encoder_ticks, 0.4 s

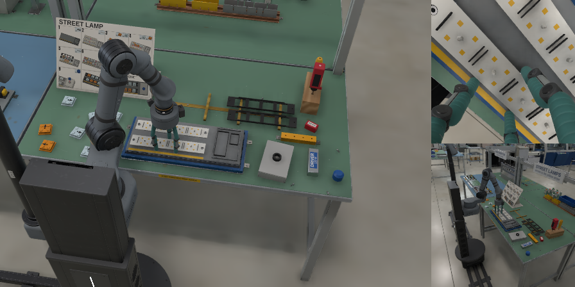R joints -7 54 9 142 -7 32 33, 371 -149 59, 1 -1 -100, 100 0 1, 70. Torso joints 688. Base. Camera -782 -449 1453, 65 6 -76, 14 -99 3
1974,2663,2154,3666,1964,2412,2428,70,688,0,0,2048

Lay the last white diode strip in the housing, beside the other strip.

1950,2696,2170,3655,1965,2407,2421,63,687,0,0,2048
